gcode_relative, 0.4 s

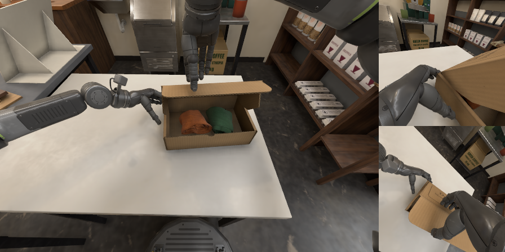R 454 -6 215, -37 -3 -93, 93 7 -37, 68, tips 15 5 124, 21 88 126, 4 89 125, -13 89 121, -27 91 108. L 539 98 24, -18 -69 -70, -97 25 0, 96, tips 15 12 123, 21 -105 125, 4 -106 125, -12 -107 122, -27 -101 104. Base. Head 0 43. Camera 149 1 421, 62 0 -78, 0 -100 0

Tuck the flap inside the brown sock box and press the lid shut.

T1 G91 G1 X-1.9 Y25.3 Z-2.7 A0.0 B0.0 C0.0 S68.5
T2 G91 G1 X0.1 Y0.8 Z-0.1
